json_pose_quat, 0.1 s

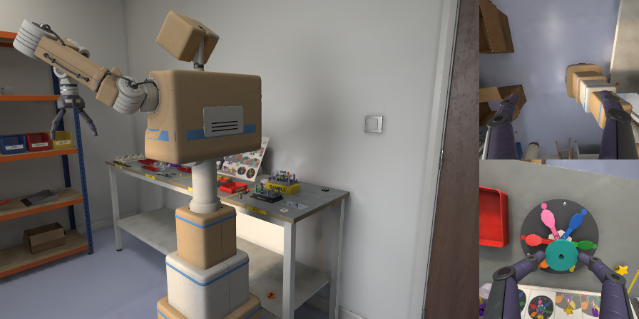R 465 -465 102, 0 0 -100, 100 9 0, 51, tips 0 -30 146, 0 37 146. L 335 351 380, 0 0 -100, 0 -100 0, 126, tips 0 75 146, 0 -74 147. Base. Camera -924 749 501, 69 -70 -19, -72 -70 -1
{"right": {"position": [0.465, -0.465, 0.102], "rotation": [0.002, -0.674, -0.739, -0.001], "gripper": 0.051, "thumb": [0.000, -0.030, 0.146], "index": [0.000, 0.037, 0.146]}, "left": {"position": [0.335, 0.351, 0.380], "rotation": [0.000, -1.000, 0.000, 0.001], "gripper": 0.126, "thumb": [0.000, 0.075, 0.146], "index": [0.000, -0.074, 0.147]}, "base": [0.000, 0.000, 0.000]}

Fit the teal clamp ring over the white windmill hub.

{"right": {"position": [0.462, -0.465, 0.098], "gripper": 0.036, "thumb": [0.000, -0.026, 0.145], "index": [0.000, 0.030, 0.145]}}
